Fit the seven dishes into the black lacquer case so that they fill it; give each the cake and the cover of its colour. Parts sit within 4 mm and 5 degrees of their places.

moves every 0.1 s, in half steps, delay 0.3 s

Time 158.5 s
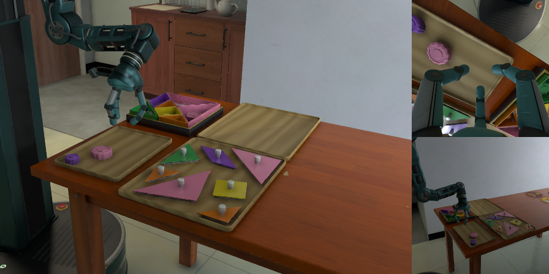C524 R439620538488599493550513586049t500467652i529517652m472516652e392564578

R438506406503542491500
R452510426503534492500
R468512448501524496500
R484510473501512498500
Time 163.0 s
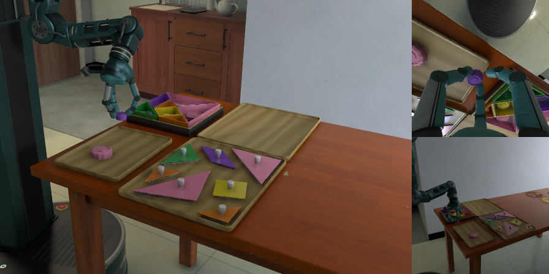C524 R437619557500600499540501592032t500474652i518510651m478513652e379564582

R544500614504460501500t500501500
R545500612502460501500m501500500
R542500602503466499500
R534500584503472499500
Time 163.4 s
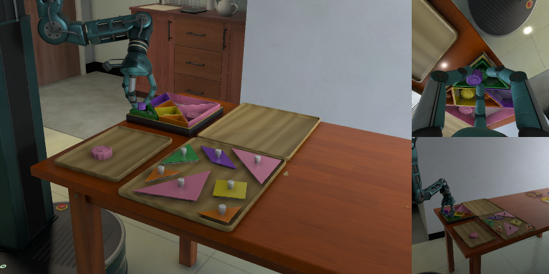C524 R446620579500600498515502599033t500474652i520511652m477513652e386564583

R523500555503480499500
R511498527502490501500
R504498508
hold
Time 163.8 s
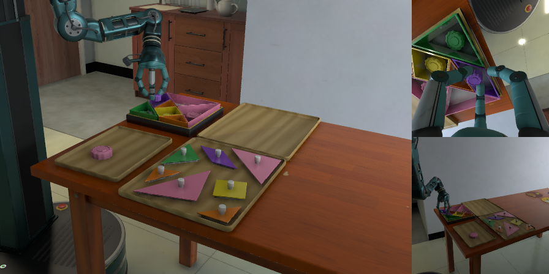C524 R456620603500600499486501599035t500474653i521512652m477513653e395563589

R500500500t500500499
hold
hold
R502504501t500501500
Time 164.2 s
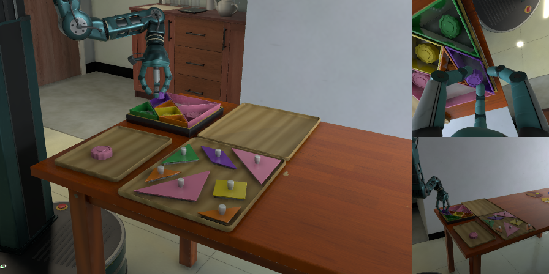C524 R457620606499600499481500598035t500474653i521512652m477513653e397562591

R503508499501498498500
R503516499
R501522498
R500526500
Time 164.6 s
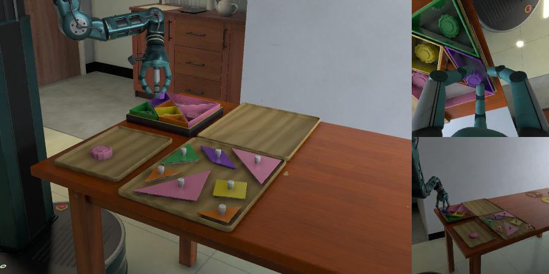C524 R457620607500600500481500598035t500473652i521512652m477513653e397562591

R500524500
R500518500
R500510500
R500504500
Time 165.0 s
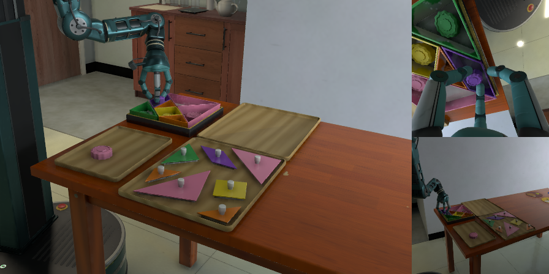C524 R458624606500600500480500598035t500473652i521512652m477513653e397562591

hold
hold
Rt500501500m501500500
R500498500t500501500
Rt500499500m499501500
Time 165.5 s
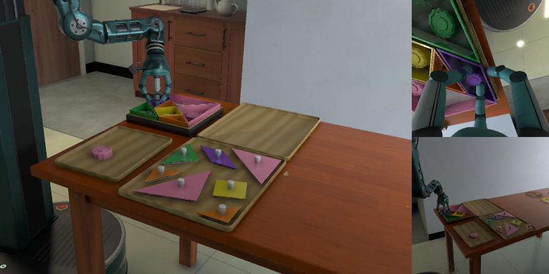C524 R458627606500600500480500598035t500473652i521512652m477513653e397562591

R500494500t500498500i502501500m498501500
R500486500t500497500i503502500m498501500
R500478500t500497500i503502500m497502500
R500482500t500493500i508505500m494504500
R501490498
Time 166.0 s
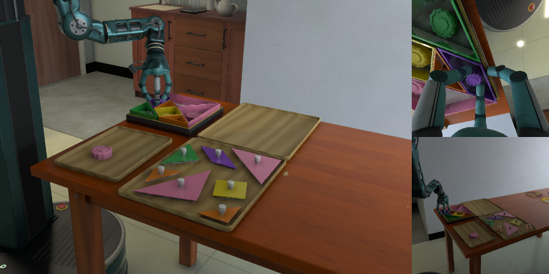C524 R458626606500600500481500598038t500472653i522513652m475514653e397562591

hold
R500498500
hold
hold
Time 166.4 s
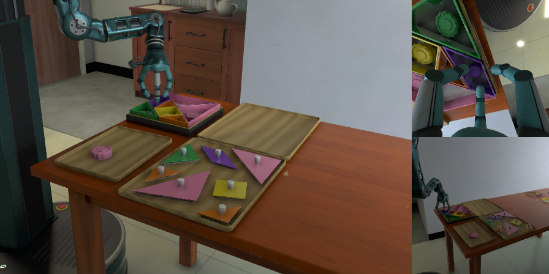C524 R458623606501600500481500598052t500465653i529517652m470517653e397562591

R499498502502502501500t500498500i502501500m498501500
R501498503506504500500t500492500i507504500m494504500
R506494508517510500500t500489500i510505500m491505500
R508490513525516501500
R510488519535522502500
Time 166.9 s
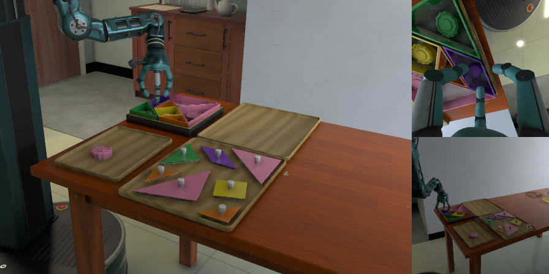C524 R458622607500600500481500598055t500464653i531518652m469518653e397562591

R511486523542524502500
R510488520539522503500
R508490518530518504500
R506500513520510503500
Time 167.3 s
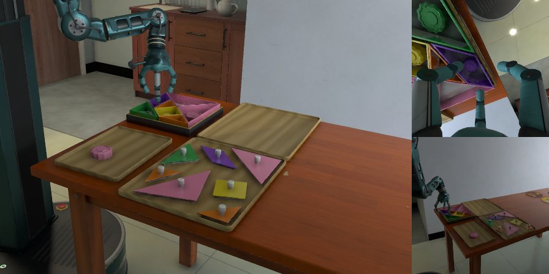C524 R459621610501598518492482598075t500454653i539523652m461523653e397563589

R504510506510504501500
R499516502504502501500
R500518500
R500516500
